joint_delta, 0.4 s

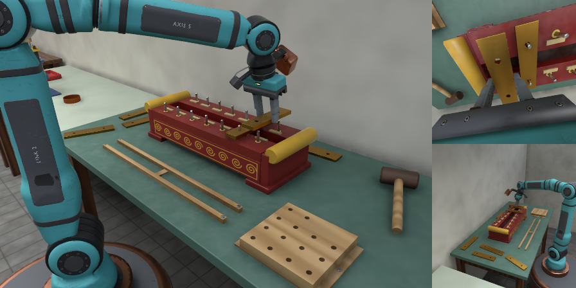R joints 25 -7 110 6 67 -31, 578 -219 938, 20 2 -98, -7 100 0, 42. Camera -94 -809 1280, 57 70 -43, 76 -65 -3

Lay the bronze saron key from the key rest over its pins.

R501506501500490498460
